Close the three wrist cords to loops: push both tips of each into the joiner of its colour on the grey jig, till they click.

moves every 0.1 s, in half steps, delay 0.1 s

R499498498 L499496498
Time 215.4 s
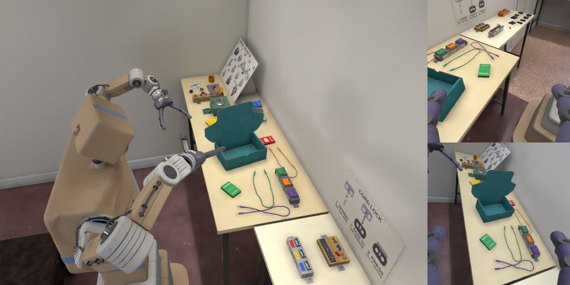C538 R489677469525546585595471488126t500426646i500574647e456642354 L453714567559546433428492431126t500575646i500426647e359691586

R497492497e508502500 L499492498
R497482497e521504498 L497482497e498478499
R499468498e530498496 L497468497e497460497
R499456496e530490498 L499456498e498452499
R497448495e525482501 L499446498e500450500
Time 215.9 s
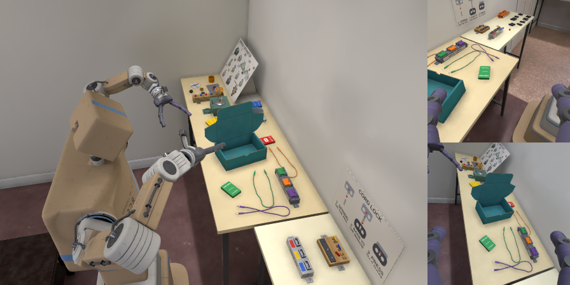C538 R489672469525546585595471488126t500426646i500574647e459642353 L453709567558546433428492431126t500575646i500426647e359686586

R497446497e520476503 L499446498e500450500
R498454499e517476505 L499454498e500454500
R498464499e515478504 L497464497e500460500
R499464498e514476502 L499462498e500462500
R497460495e513474504 L499458498e500458500
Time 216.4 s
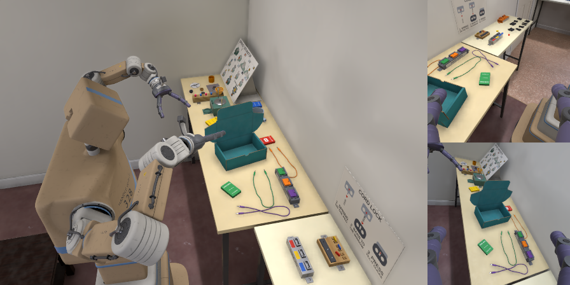C538 R489659469525546585595471488126t500426646i500574647e464636354 L453697567558546433428492431126t500575646i500426647e359673586

R497456495e513474504 L499456498e500456500
R499458498e515474506 L497458497e500456500
R499460498e517476507 L499458498e500456500
R497462497e519480507 L499460498e500456500
R497468497e521484508 L499468498e500458500
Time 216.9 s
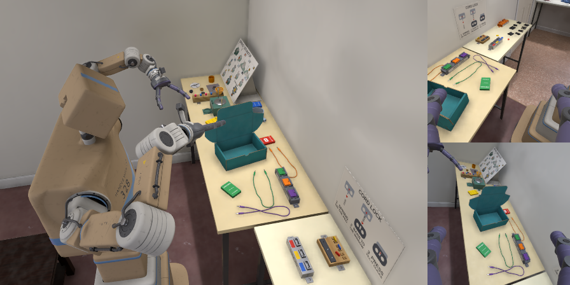C538 R489648469525546585595471488126t500426646i500574647e468629354 L453686567559546433428492431126t500575646i500426647e358661586

R499484498e519496507 L497484497e500474500
Re513504506 Le500490500
hold
hold
hold
hold
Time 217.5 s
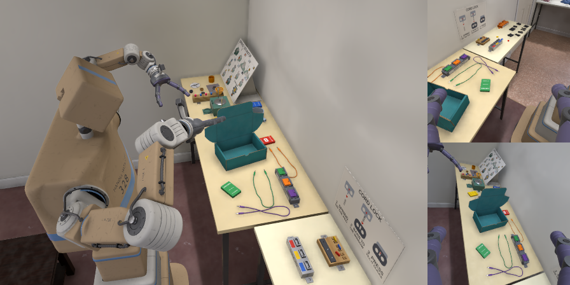C538 R489646469525546585595471488126t500426646i500574647e472627355 L453683567558546433428492431126t500575646i500426647e358655585

hold
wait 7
R528494506505506505500t500502500i500498500
R558492514509514511500t500512500i500488500
R584494517510520515500
R598496515512524518500t500510499i500490499
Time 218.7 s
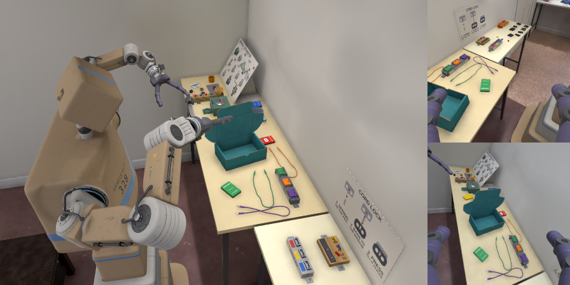C538 R498645471528544585595477480116t500433647i500566647e474629358 L453683567559546433428492431126t500575646i500426647e358655585

R602502506514528518500t500507499i500490499
R603506496514530516500t500506500i500489500
R600512484512530516500t500505500i500488500 L497496495
R599520474512532518500t500506500i500488497
R591526465512532518500t500507500i500488493
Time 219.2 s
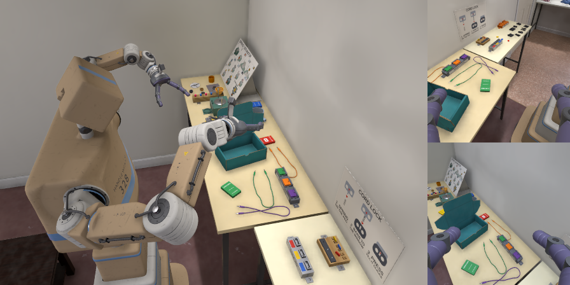C538 R527647471543541581589497455088t500445646i500549646e479634364 L453683567559546433428492431126t500575646i500426647e358655585

R586530460512532518500t500508500i500486486
R576532453509532519500t500508499i500487487
R567538446509532519500t500508495i500489491
R562542441509532519500t500508492i500490497
R555544438509530521500t500510489i500488499
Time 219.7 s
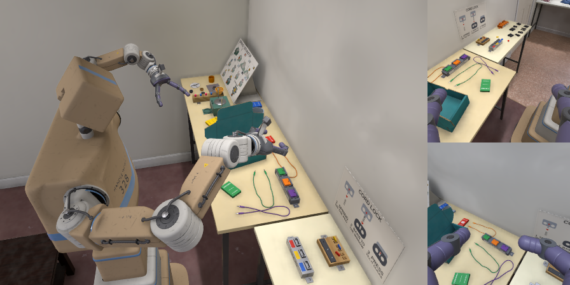C538 R550658459557543570570518431054t500458643i500528631e482640365 L453683567559546433428492431126t500575646i500426647e358655585

R547544436509530521500t500512489i500493500
R542548431509530521500t500510493i500495500
R534550431509530521500t500507496i500497500
R529554427508530523500t500505499i500497500
R520554427508528523500t500505500
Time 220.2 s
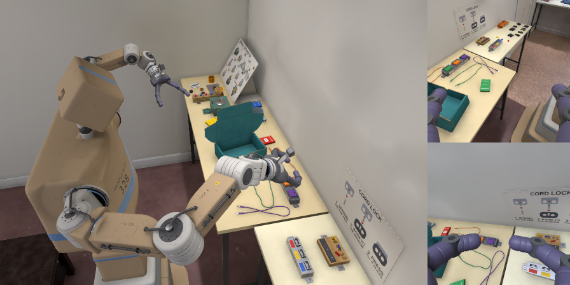C538 R563672441565551556543536417029t500473630i500518631e482646361 L453683567559546433428492431126t500575646i500426647e358655585

R515554425509528521500t500507500
R508558425508530523500
R504558426506530522500t500504500
R499560423506530522500t500500499i500498499
R492560425508528523500t500502498i500493497
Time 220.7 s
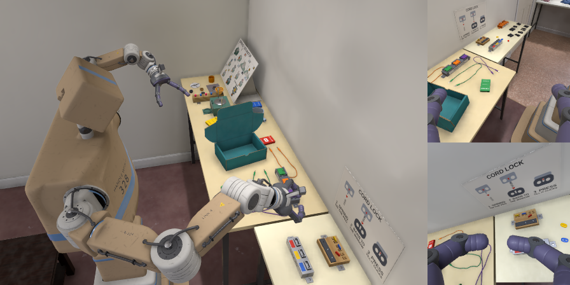C538 R567689421566562542509549413020t500481630i500517631e481652354 L453683567559546433428492431126t500575646i500426647e358655585

R486560425508528523500t500501499i500498499
R482560424506530524500t500502501i500502501
R477558425506530524500
R470558427506528522500
R464558430506528522500
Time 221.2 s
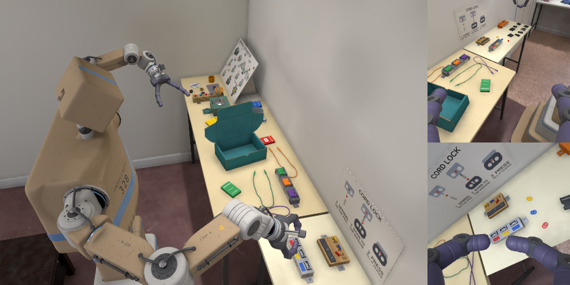C538 R562706400561574529475553419017t500483630i500516630e478658346 L453683567558546433428492431126t500575646i500426647e358655585

R458560428506530524500
R455556429506530524500
R451556430504530524500
R444554434504528524500
R439552435504528524500
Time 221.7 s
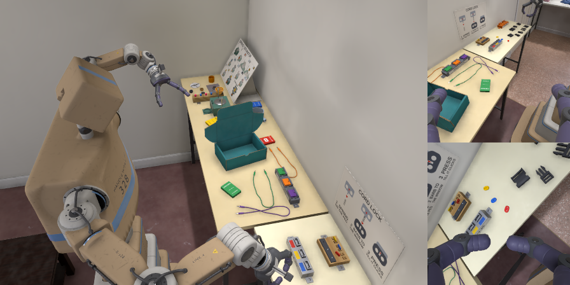C538 R550723381550585517442547433017t500483630i500516630e472663338 L453683567558546433428492431126t500575646i500426647e358655585

R435550436504528524500e478504473
R430548439504530524500
R425544440504530524500
R421542443501528525500
R418538446501528525500
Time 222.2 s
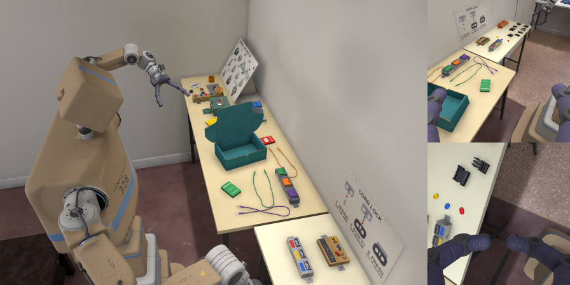C538 R531737364534594509417534455017t500483630i500516630e464666329 L453683567558546433428492431126t500575646i500426647e358655585

R413536447501530525500
R411532448500528523500
R410528452500526523500e467496476
R405526455499528525500e465494478
R408520458498526522500e462500479
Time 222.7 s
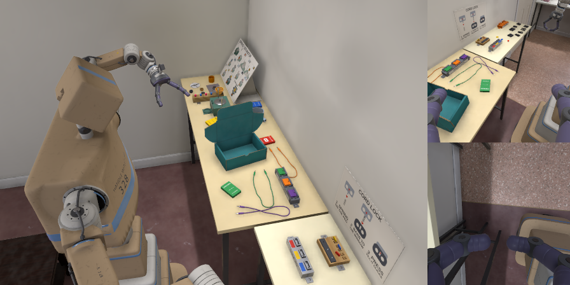C538 R506747349513599503403514480017t500483630i500516630e454667322 L453683567559546433428492431126t500575646i500426647e358655585

R420514465497522518500e467502483
R437510474498516514500
R463504485499510510500
hold
R498498499
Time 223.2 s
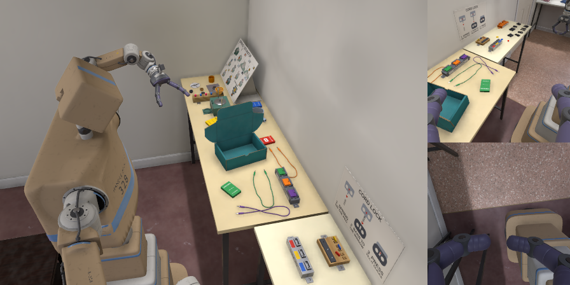C538 R489750342500600500400500496017t500483630i500516630e446667317 L453683567559546433428492431126t500575646i500426647e358655585

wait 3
R498496499
hold
R498496499
hold
hold
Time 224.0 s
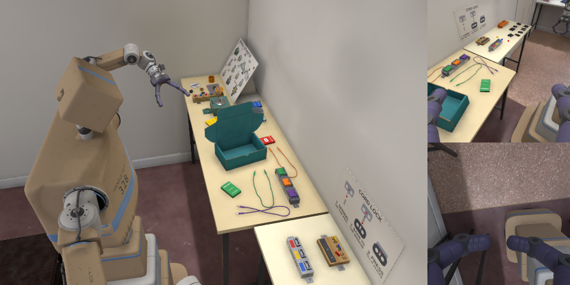C538 R489750342500600500400500496017t500483630i500516630e446667317 L453683567559546433428492431126t500575646i500426647e358655585

hold
B502503502
B506509506
B510515510
B514520514
B518526518
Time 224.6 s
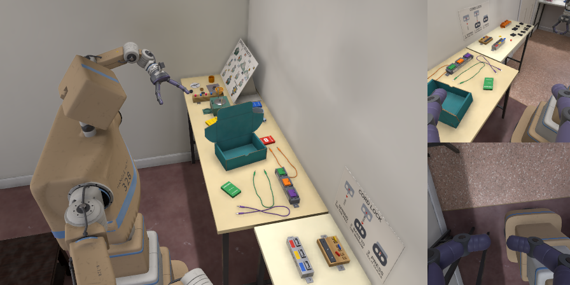C538 R494750349500600500400500493017t500483630i500516630e450667322 L453683573560546435430492429126t500575646i500426647e358655589

B521532521
B525538525
B528542528
B531548531
B533551534
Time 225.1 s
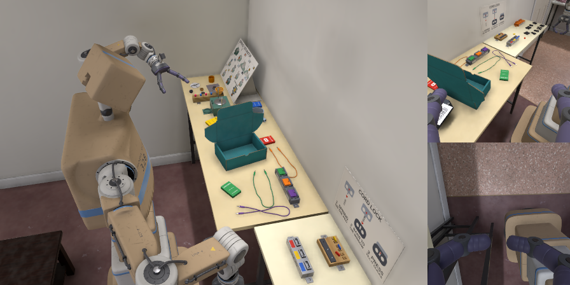C538 R513750380500600500401500484017t500483630i500516630e470667347 L451683599566546441436492423126t500575646i500426647e355655605

R498496501 B535554536
B536557537
B536558538
B537558539
B538558539
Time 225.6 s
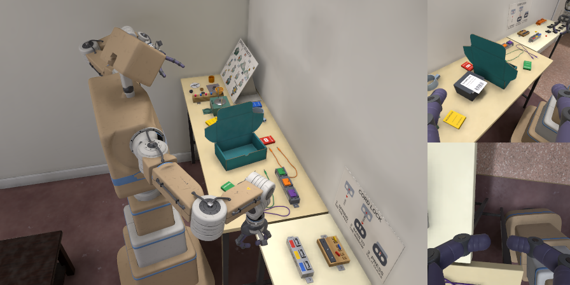C538 R535750432500600500405500470017t500483630i500516630e497667392 L442683640574546451448492415126t500575646i500426647e347655631

B538559539
B537559538
B536557537
B536555537
B533552535
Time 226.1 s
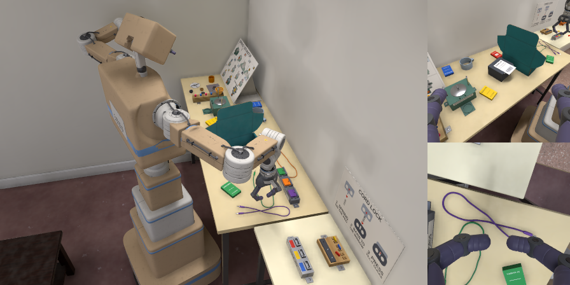C538 R550750487500600500410500457017t500483630i500516630e518667442 L428683680580546462461492408126t500575646i500426647e335655657

B531548532
B529545530
B526539526
B523535523
B520530520
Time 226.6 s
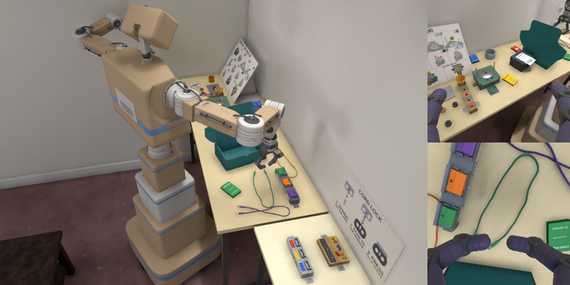C538 R556750532500600500415500447017t500483630i500516630e530667485 L413683709584546471472492404126t500575646i500426647e322655676

B516524516
B512518512
B508512508
B504505504
hold
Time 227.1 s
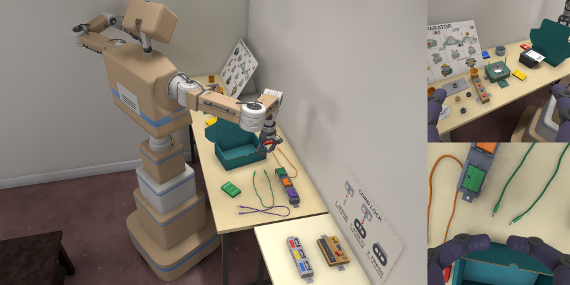C538 R557750551500600500418500442017t500483630i500516630e534667506 L405683721585546475476492403126t500575646i500426647e316656684

hold
hold
hold
hold
hold
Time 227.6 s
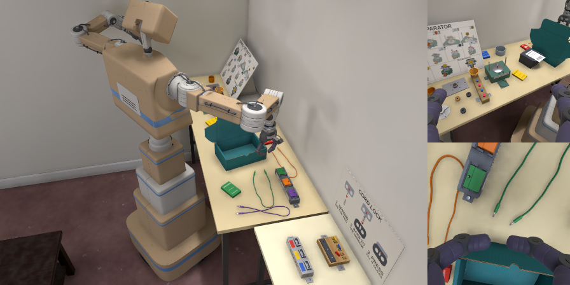C538 R558750551500600500418500442017t500483630i500516630e534667506 L406683720585546475477492403126t500575646i500426647e316655685

hold
R501526498502500494500
R502556499501502490500
R503574497499502496500
R505584497499502502500
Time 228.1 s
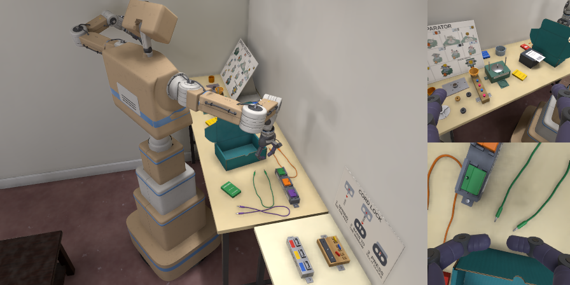C538 R558758551504600500418503443017t500483630i500516630e534668506 L406683720585546476477492403126t500575646i500426647e316655685

R505572497501502504500
R503552497501502504500
R501526496
R499506498
hold
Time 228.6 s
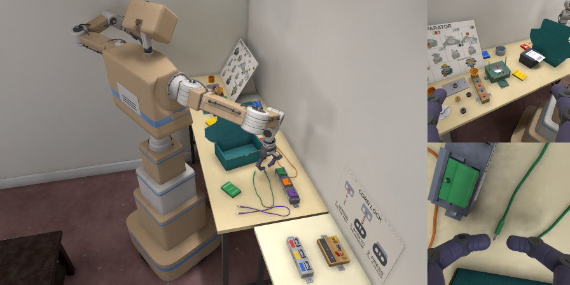C538 R559773551500600500417500444017t500483630i500516630e537674512 L406683720585546476477492403126t500575646i500426647e316655685

hold
R499514498500502500500
R499530498500504500500
R498536499502504501500
R499534498
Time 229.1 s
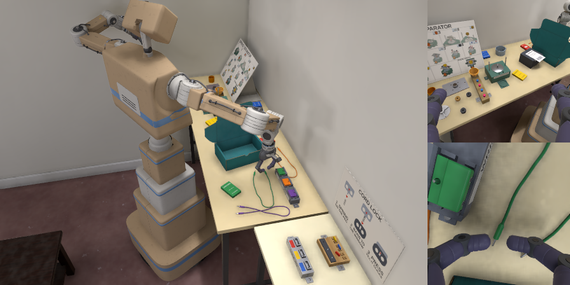C538 R559778550500600500416500446017t500483630i500516630e537676513 L406683720585546476477492403126t500575646i500426647e316655685

R499528498
R498518499
hold
Rt500499501
hold
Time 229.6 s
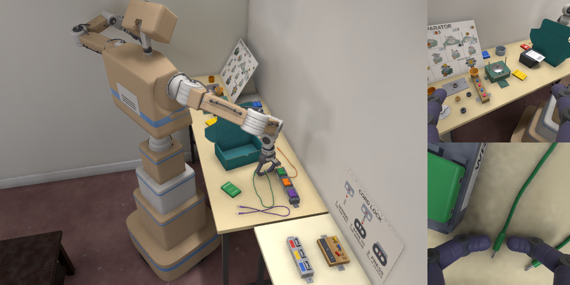C538 R559783550500600500416500446017t500483629i500516629e537678514 L406683720585546475477492403126t500575646i500426647e316655685

Ri500501502
Rt500504502i500497502
Rt500504501i500496501
hold
R499506498t500503501i500496501
Ri500496501
Rt500502501
